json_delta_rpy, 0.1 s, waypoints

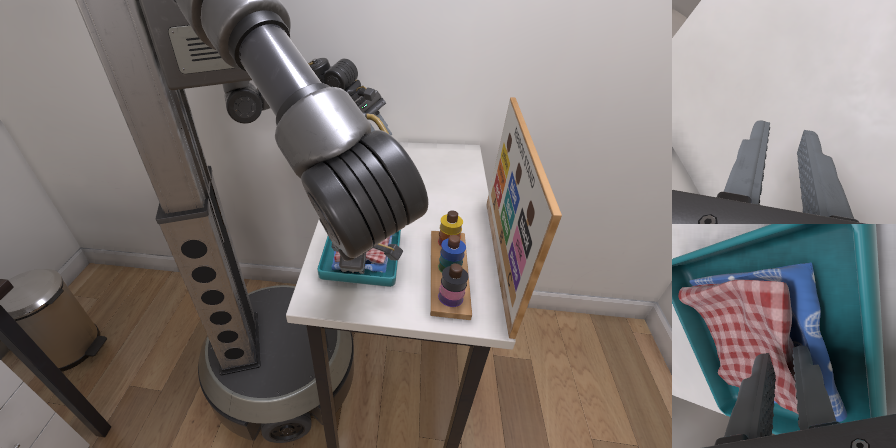R 266 -250 820, 20 51 -84, -31 -77 -55, 15. L 439 147 895, 51 -30 -80, -86 -20 -47, 23. Base. Camera 122 -893 1451, 11 77 -63, 98 -19 -6

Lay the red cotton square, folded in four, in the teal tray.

{"right": {"position": {"x": -7.8, "y": -13.7, "z": 20.0}, "rotation": {"roll": -0.5, "pitch": 0.4, "yaw": 0.0}, "grip": 0.20}, "left": {"position": {"x": 0.6, "y": -0.1, "z": 0.1}, "rotation": {"roll": 0.0, "pitch": 0.3, "yaw": -0.1}}}
